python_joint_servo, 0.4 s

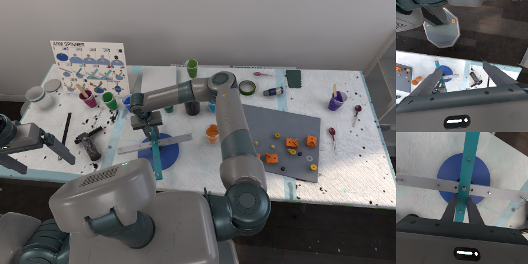R joints 85 11 -103 92 84 -76 82, 572 34 88, 0 0 -100, -1 100 0, 30. L joints 140 60 -90 137 -41 100 -99, 303 277 484, 0 0 -100, 0 100 0, 128. Torso joints 724. Base. Camera -55 -139 1098, 51 -3 -86, -18 -98 -7
right.servo_j([1.475, 0.184, -1.794, 1.604, 1.463, -1.333, 1.435])
right.gripper.move(0.030)
left.servo_j([2.438, 1.051, -1.578, 2.392, -0.724, 1.743, -1.725])
left.gripper.move(0.128)
torso.move(0.724)
base.move(0.000, 0.000, 0.000)

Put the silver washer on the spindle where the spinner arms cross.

right.servo_j([1.483, 0.185, -1.788, 1.606, 1.472, -1.342, 1.433])
right.gripper.move(0.042)
